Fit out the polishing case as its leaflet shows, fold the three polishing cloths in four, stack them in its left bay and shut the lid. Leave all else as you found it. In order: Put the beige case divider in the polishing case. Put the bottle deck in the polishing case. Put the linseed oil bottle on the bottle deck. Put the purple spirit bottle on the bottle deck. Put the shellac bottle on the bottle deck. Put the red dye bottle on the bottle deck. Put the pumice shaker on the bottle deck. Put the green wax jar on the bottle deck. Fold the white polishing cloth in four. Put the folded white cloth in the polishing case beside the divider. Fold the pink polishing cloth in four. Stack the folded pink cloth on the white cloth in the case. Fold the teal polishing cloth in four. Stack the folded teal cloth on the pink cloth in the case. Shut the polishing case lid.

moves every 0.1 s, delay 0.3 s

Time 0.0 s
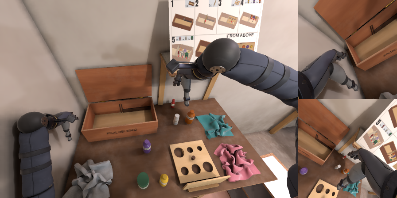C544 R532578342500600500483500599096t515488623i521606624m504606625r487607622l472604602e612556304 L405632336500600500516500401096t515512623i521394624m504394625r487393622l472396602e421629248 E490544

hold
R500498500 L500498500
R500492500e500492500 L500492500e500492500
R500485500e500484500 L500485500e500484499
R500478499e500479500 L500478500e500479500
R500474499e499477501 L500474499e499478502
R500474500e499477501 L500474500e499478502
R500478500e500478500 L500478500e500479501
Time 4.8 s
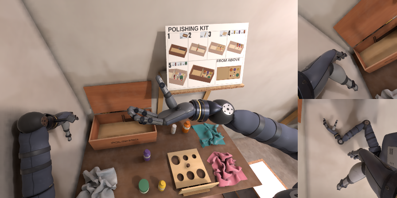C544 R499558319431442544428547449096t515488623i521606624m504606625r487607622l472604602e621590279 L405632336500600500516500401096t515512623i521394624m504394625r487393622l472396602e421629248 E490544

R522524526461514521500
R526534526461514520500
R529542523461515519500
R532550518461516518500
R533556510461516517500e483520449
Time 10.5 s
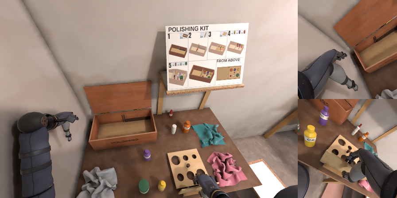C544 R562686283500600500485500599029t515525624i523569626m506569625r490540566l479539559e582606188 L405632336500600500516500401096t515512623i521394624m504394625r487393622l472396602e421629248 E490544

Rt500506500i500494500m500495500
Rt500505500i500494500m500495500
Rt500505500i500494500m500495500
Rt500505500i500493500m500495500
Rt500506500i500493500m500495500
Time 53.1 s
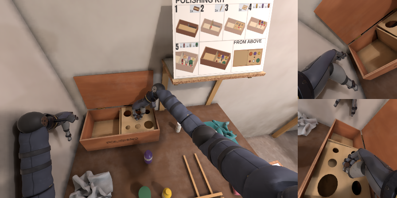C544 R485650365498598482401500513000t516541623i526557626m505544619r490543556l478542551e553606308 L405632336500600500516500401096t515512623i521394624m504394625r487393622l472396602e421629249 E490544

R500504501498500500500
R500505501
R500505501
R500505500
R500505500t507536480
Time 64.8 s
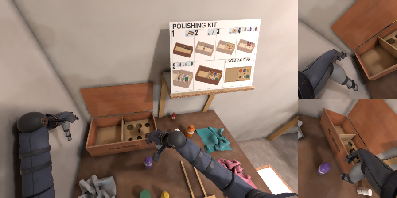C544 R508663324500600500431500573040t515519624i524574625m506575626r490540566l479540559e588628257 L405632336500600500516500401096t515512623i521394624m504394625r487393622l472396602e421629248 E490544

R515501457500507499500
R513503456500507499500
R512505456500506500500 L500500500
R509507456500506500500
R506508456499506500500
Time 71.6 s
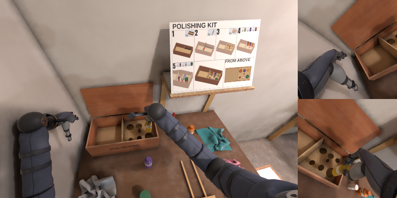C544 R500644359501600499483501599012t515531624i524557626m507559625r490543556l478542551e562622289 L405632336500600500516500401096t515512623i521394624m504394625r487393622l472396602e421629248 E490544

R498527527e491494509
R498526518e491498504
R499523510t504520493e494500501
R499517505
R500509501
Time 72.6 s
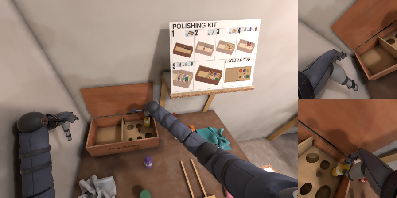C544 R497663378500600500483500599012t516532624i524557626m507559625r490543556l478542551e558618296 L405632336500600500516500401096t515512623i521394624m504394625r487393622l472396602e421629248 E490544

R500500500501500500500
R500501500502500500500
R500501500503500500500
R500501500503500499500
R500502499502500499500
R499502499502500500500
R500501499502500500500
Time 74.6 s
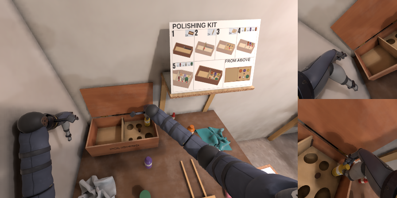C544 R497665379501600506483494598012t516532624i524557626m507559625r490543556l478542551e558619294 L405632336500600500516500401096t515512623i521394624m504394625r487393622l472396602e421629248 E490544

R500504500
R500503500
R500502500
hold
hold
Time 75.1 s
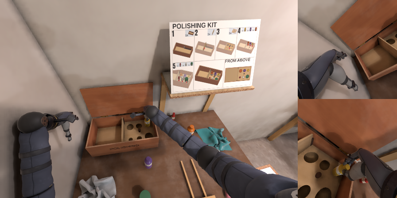C544 R497668379501600506483494598012t516531624i524557626m507559625r490543556l478542551e558620294 L405632336500600500516500401096t515512623i521394624m504394625r487393622l472396602e421629248 E490544

hold
R500501499
R500503500
R500506500
R500507500
R500507499
R500507500
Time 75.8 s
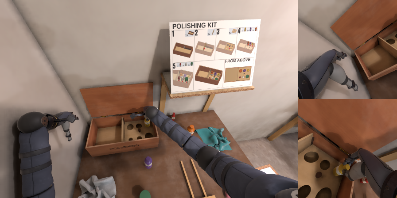C544 R497669379501600506484494598012t516531624i524557626m507559625r490543556l478542551e557620293 L405632336500600500516500401096t515512623i521394624m504394625r487393622l472396602e421629248 E490544

R500507500
R500507500
R500506499
R500505499
R500504500
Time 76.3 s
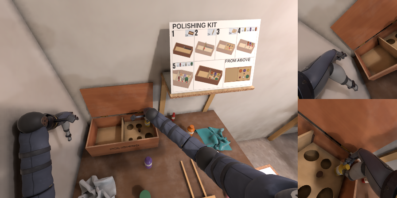C544 R497673379501600506483494598012t516531624i524557626m507559625r490543556l478542551e556620293 L405632336500600500516500401096t515512623i521394624m504394625r487393622l472396602e421629248 E490544

hold
R500501500
hold
hold
hold
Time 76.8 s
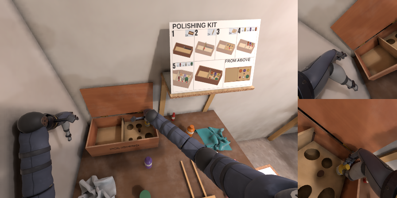C544 R497675379501600506483494598012t516531624i524557626m507559625r490543556l478542551e556620292 L405632336500600500516500401096t515512623i521394624m504394625r487393622l472396602e421629248 E490544

R501500500t501510497i498494498m499495498
R501501500t500499500i500499500m500499500
Rt500498500i500501500m500502500
Rt500498500i500503500m501503500
Rt500497500i500504500m500504500
Rt500493500i500511500m500508500r500499502l500499501
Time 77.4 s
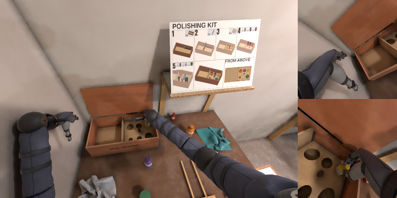C544 R497676379501600507483494598015t515529624i525558626m506560626r490543556l478542551e556620293 L405632336500600500516500401096t515512623i521394624m504394625r487393622l472396602e421629249 E490544

Rt500492500i500513499m500510500r501496503l501497503
Rt500495500r500499505l501498505
Ri499504500r500499503
Rr500501505l500500502
Rm500502500l500501503
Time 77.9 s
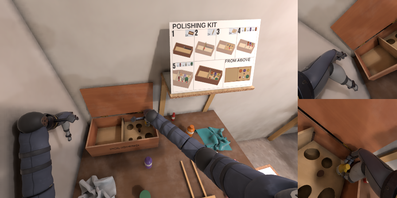C544 R497676379501600506484494598035t515521624i524572625m507570625r490540559l479539554e556620292 L405632336500600500516500401096t515512623i521394624m504394625r487393622l472396602e421629249 E490544

Rr500501503
R500498500t500498500i500502500m499505500r500500502l500500503
R500492500
R500484500m499505500r500499501
R500476495499500500500m500503500r500499501
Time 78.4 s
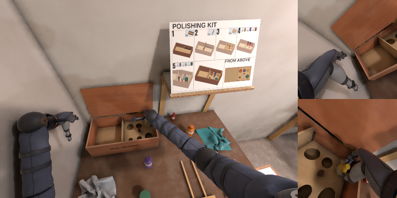C544 R497676379501600507484494598037t515521624i523573626m506572625r490541564l478540558e556621292 L405632336500600500516500401096t515512623i521394624m504394625r487393622l472396602e421629249 E490544

R500473488m501500500
R501478477497500500500m501498500l501500500
R501485468496500500500e514506490
R501490464496500500500
R501492464497500500500
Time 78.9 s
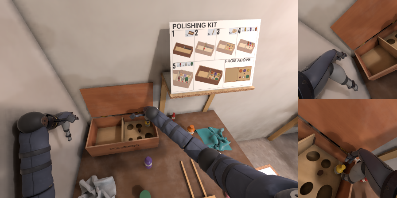C544 R498664373501600505484495599041t515519624i524575626m506576625r490540566l478539559e560621291 L405632336500600500516500401096t515512623i521394624m504394625r487393622l472396602e421629248 E490544

R500496463497499501500
R501499462498498500500
R501500462499497500500
R501500462500497500500
R502501462500497500500
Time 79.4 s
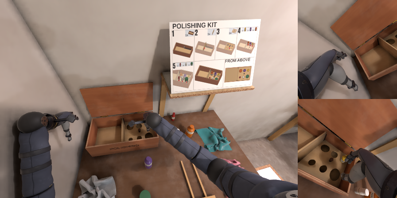C544 R498661354500600500482500598040t515519624i524575626m507575625r490540566l479539559e567626282 L405632336500600500516500401096t515512623i521394624m504394625r487393622l472396602e421629249 E490544

R501501462e513504481
R501500463499498500500
R501500463499497500500
R502504463499496499500
R502509464500496499500
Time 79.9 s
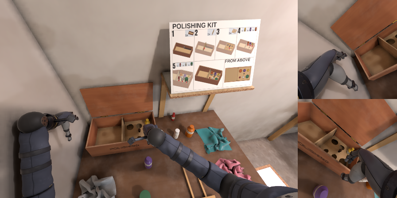C544 R499661333500600500478500598040t515519624i524575626m507575625r490540566l479539559e574629271 L405632336500600500516500401096t515512623i521394624m504394625r487393622l472396602e421629249 E490544

R502516468500496500500
R502522474500496500500
R501525486
R500526495
R500522500
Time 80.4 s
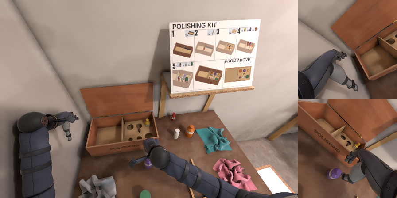C544 R500667316500600500471500596040t515519624i524575626m507575625r490540566l479539559e580631259 L405632336500600500516500401096t515512623i521394624m504394625r487393622l472396602e421629249 E490544

R500515500
R500507500e502499502
hold
hold
hold
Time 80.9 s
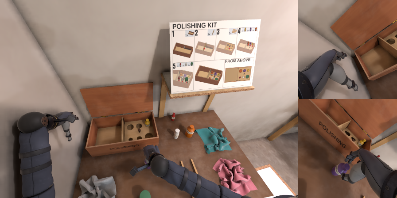C544 R500677314500600500470500595040t515519624i524575626m507575625r490540566l479539559e581631257 L405632336500600500516500401096t515512623i521394624m504394625r487393622l472396602e421629248 E490544

Rt500505500i500494500m500495500
hold
Rt500505500i500494500m500495500
Rt500504500i500494500m500495500
Rt500504500i500494500m500495500
Rt500504500i500494500m500495500
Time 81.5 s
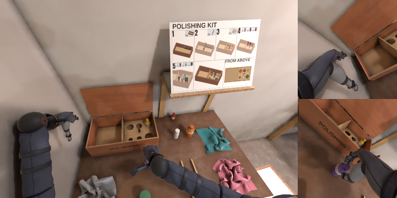C544 R500677314500600500470500595032t515523624i524569626m507570625r490540566l479539559e581631257 L405632336500600500516500401096t515512623i521394624m504394625r487393622l472396602e421629248 E490544

Rt500505500i500494500m500495500
Rt500505500i500493500m500495500
Rt500500499i500499499m500495500
Rt500502500i500497499m500499500
Rt501511498i499493498m500497499r500500499
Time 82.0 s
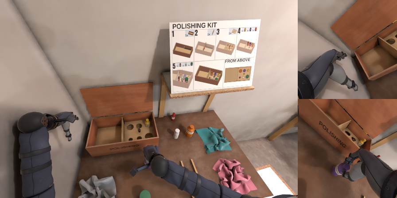C544 R500677314500600500470500595019t515528625i524562626m507563625r490540566l479539559e581631257 L405632336500600500516500401096t515512623i521394624m504394625r487393622l472396602e421629248 E490544

Rt502517495i498490497m499495497r500500497l500500497
Rt502517495m499494497
Rr500500497
Rr500500497l501501498
Rl501501498
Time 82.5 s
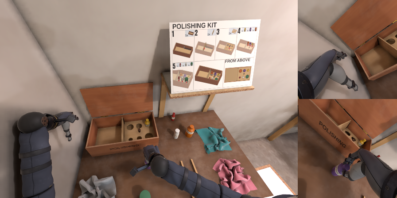C544 R500677314500600500470500595017t515529625i524560626m506561625r490540564l479539558e581631257 L405632336500600500516500401096t515512623i521394624m504394625r487393622l472396602e421629248 E490544

Rr500500497l501501498
R500495500l500500498
R500486501r500501497l500500498
R500473502
R499462503r500501498l500501498
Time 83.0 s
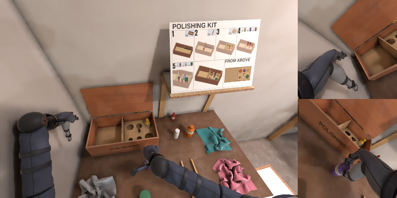C544 R500676314500600500470500595016t515529624i524560626m506561625r490540560l479540554e581631257 L405632336500600500516500401096t515512623i521394624m504394625r487393622l472396602e421629248 E490544

R498456505500501500500t502518495i498490497m500493497
R497454508500502500500t502520494i498489496m500492496r499501499
R495456512499503500500t502521493i498487496m500491496r499501499l500501499e482500523
R493458517499504500500e478499527
R491464524500504500500t503521493r500501499e474497529
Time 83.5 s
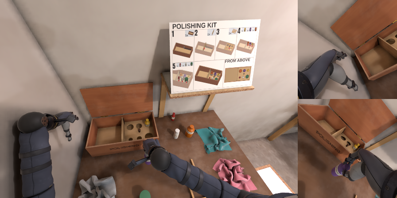C544 R499657317500600500472500596016t515530624i524560626m506561625r490541557l479541551e578631262 L405632336500600500516500401096t515512623i521394624m504394625r487393622l472396602e421629249 E490544

R489473532500504500500e473495530
R488482539500504499500
R487490542500504500500e481487534
R486495543500503500500e490482537
R487499544500502500500e495478538
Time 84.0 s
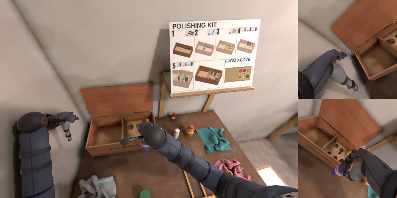C544 R494640331500600499479501598015t514530624i525560626m506561625r490543556l478542551e565628277 L405632336500600500516500401096t515512623i521394624m504394625r487393622l472396602e421629249 E490544

R488503544501502500500e493480531
R489507543e488486522
R489512541e485489515
R490517540e485490513
R492522539
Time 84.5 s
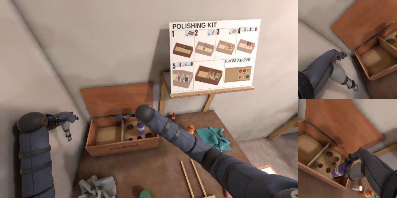C544 R487641354501600499483501599015t514530624i525560626m506561625r490543556l478542551e559619295 L405632336500600500516500401096t515512623i521394624m504394625r487393622l472396602e421629248 E490544

R493527536
R495529528
R497530517t505521493i497487495r500501500
R499528508
R500522503
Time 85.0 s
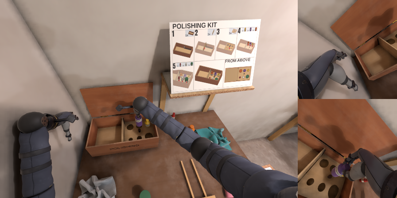C544 R483653374501600499483501599015t514530624i525560626m506561625r490543556l478542551e550614300 L405632336500600500516500401096t515512623i521394624m504394625r487393622l472396602e421629248 E490544

R501514500
R501507499
R500502499
hold
hold
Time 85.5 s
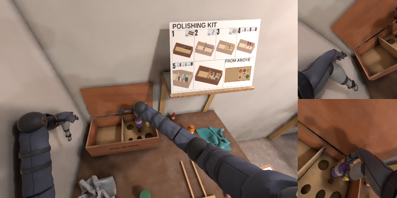C544 R483663377500600500483500599015t515530624i524560626m506561625r490543556l478542551e548615299 L405632336500600500516500401096t515512623i521394624m504394625r487393622l472396602e421629248 E490544

hold
R500500500501501501500
R500501500502501501500
R500502499503500500500
R500502499503499500500
hold
R501500500501500500500
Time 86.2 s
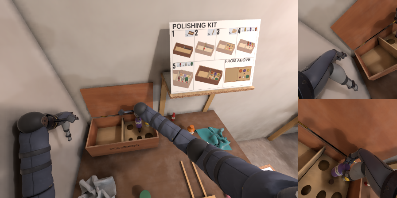C544 R483663377500600502484498599015t515530624i524560626m506561625r490543556l478542551e548615298 L405632336500600500516500401096t515512623i521394624m504394625r487393622l472396602e421629248 E490544

hold
hold
hold
R500500500
R500501500
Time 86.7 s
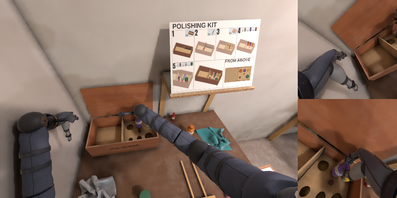C544 R483664376500600505483495598015t515530624i524560626m506561625r490543556l478542551e549616298 L405632336500600500516500401096t515512623i521394624m504394625r487393622l472396602e421629248 E490544

R500503500
R500504499
R500504499
R500503500
R500503500
R500503500
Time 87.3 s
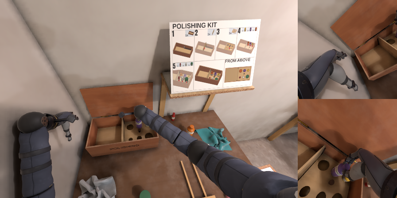C544 R483665376500600504483496598015t515530624i524560626m506561625r490543556l478542551e549616297 L405632336500600500516500401096t515512623i521394624m504394625r487393622l472396602e421629248 E490544

R500502499
R500501499
hold
hold
hold
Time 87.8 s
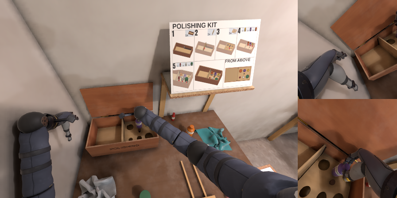C544 R483667376500600504483496598015t515530624i524560626m506561625r490543556l478542551e548617297 L405632336500600500516500401096t515512623i521394624m504394625r487393622l472396602e421629248 E490544

R500501500
R500503500
R500505500
R500506500
R500507500
R500507500
R500507500
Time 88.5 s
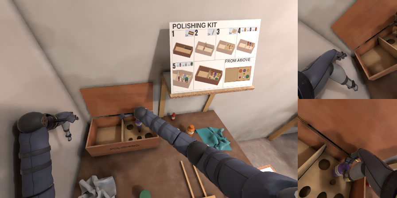C544 R483669376500600504483496598015t515530624i524560626m506561625r490543556l478542551e548617297 L405632336500600500516500401096t515512623i521394624m504394625r487393622l472396602e421629248 E490544

R500507499
R500507499
R500505500
R500503500
R500502500
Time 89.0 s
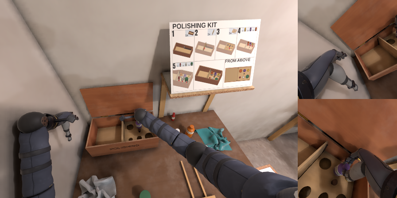C544 R483673376500600504483496598015t515530624i524560626m506561625r490543556l478542551e547617296 L405632336500600500516500401096t515512623i521394624m504394625r487393622l472396602e421629248 E490544

hold
R501500500
hold
hold
R500500500
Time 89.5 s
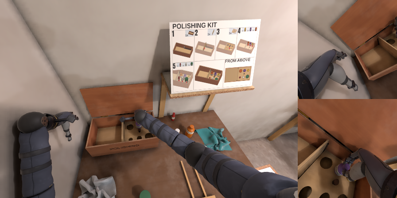C544 R483675377500600505483495598015t515530624i524560626m506561625r490543556l478542551e546617296 L405632336500600500516500401096t515512623i521394624m504394625r487393622l472396602e421629248 E490544

hold
Rt502516495i498490496m500494497
Rt501505499i499496499m500498499
Rt500499500i500501500m500501500
Rt500498500i500502500m500502500
Rt500497500i500503500m500503500
R500501500t500496500i500504500m500504500
Rt500491500i499513499m500510500r500498503l500498504
Rt500494500i499510499r500499503l500499503
Rr500498506l501498506
Rm500503500r500499504l500500503
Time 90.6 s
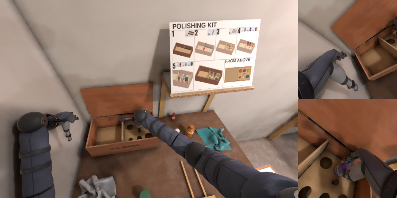C544 R483675377500600504483496598025t515525625i524565626m506565625r490543556l478542551e546617296 L405632336500600500516500401096t515512623i521394624m504394625r487393622l472396602e421629248 E490544

Rm500503501l500500503
Rm500503501r500500502l500500502
Rr500500502
Rm500503500r500500502
Rr500500502l500500501
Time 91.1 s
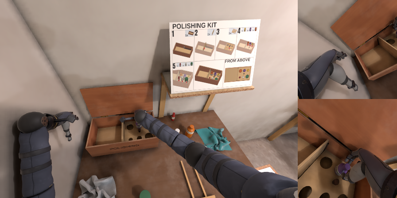C544 R482675377500600505483495598038t514520625i524574625m506572625r490541564l478540558e546617296 L405632336500600500516500401096t515512623i521394624m504394625r487393622l472396602e421629249 E490544

Rm500504500
Rl501499501
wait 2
R500491501t501499500i500502500m500507501
R501482500e508498504
R505475495t500499500i500501500m500505500e514499503
R511474489499500500500m500500499
R520482481498500500500m500497500
